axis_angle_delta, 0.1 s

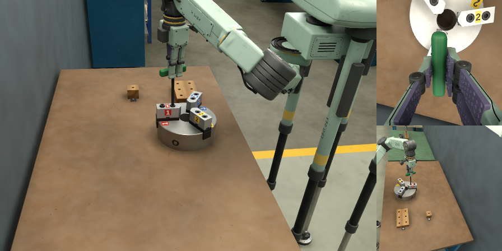R 599 0 1063, 0 0 -100, -38 93 0, 17. Base. Camera 745 1013 1544, -16 -82 -55, -99 16 5

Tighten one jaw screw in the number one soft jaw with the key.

position: 0.0 -0.1 -0.1; rotation: 0.00 -0.02 -1.00 30.7; gripper: 0.0
base: 0.0 0.0 0.0
